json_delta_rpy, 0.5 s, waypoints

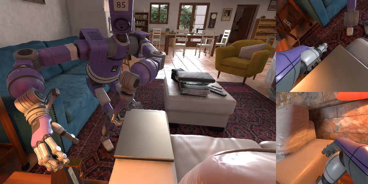R 597 -489 276, 49 50 -71, 83 -52 21, 94, tips 15 -8 124, 21 101 126, 4 101 125, -12 102 121. L 498 -194 193, 35 25 -90, 72 55 43, 0, tips 64 -96 80, 23 -83 105, 5 -84 111, -13 -78 106. Camera 981 -541 624, -70 58 -41, 63 77 1

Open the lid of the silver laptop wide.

{"right": {"position": {"x": 29.0, "y": 52.7, "z": -15.4}, "rotation": {"roll": -4.1, "pitch": -0.4, "yaw": 4.2}, "thumb": {"thumb_x": -0.3, "thumb_y": -0.6, "thumb_z": -0.2}, "index": {"index_x": 0.1, "index_y": 0.2, "index_z": 0.0}, "middle": {"middle_x": -0.1, "middle_y": -0.5, "middle_z": 0.0}, "ring": {"ring_x": 0.0, "ring_y": -0.5, "ring_z": 0.1}}, "left": {"position": {"x": 1.6, "y": 2.1, "z": 9.0}, "rotation": {"roll": 0.0, "pitch": -0.1, "yaw": 0.0}, "thumb": {"thumb_x": -0.2, "thumb_y": -0.4, "thumb_z": -0.1}, "index": {"index_x": 0.0, "index_y": 3.9, "index_z": -0.9}, "ring": {"ring_x": -0.3, "ring_y": -0.5, "ring_z": -0.1}}}
